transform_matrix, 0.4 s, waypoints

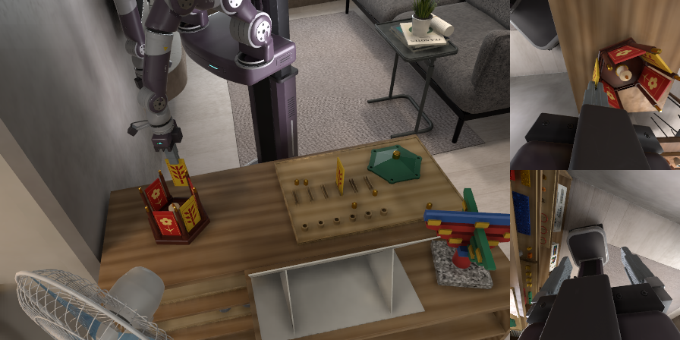R 329 -117 170, 0 0 -100, 0 -100 0, 94. L 457 247 191, -1 1 -100, 72 70 0, 3. Base. Camera 769 1152 996, -40 -60 -70, -77 63 -10
right matrix: 1.000 0.000 0.002 0.329 0.000 -1.000 -0.005 -0.117 0.002 0.005 -1.000 0.170; gripper: 0.094
left matrix: -0.697 0.717 -0.014 0.457 0.717 0.697 0.013 0.247 0.019 -0.001 -1.000 0.191; gripper: 0.003
base: 0.000 0.000 0.000

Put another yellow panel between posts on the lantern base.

right matrix: 1.000 0.001 0.001 0.329 0.001 -1.000 -0.006 -0.117 0.001 0.006 -1.000 0.170
left matrix: -0.721 0.693 -0.008 0.468 0.692 0.721 0.006 0.242 0.010 -0.001 -1.000 0.176; gripper: 0.000
